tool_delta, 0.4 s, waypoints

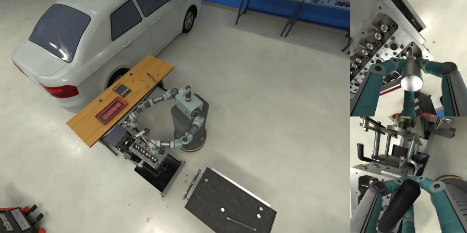R -594 1503 715, -22 97 -14, 73 25 64, 4, tips 0 -10 147, 9 5 147, -9 5 147. L -323 1481 407, -10 98 -15, 66 -4 -75, 15, tips 0 21 146, 12 -5 145, -12 -5 145. Base. Camera 2515, -7 87 49, 100 9 0

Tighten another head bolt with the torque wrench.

R497501497500500500496t499504499i500500499m500495499 L501503498500500500511t501465477i468523468m524524477 B497507500
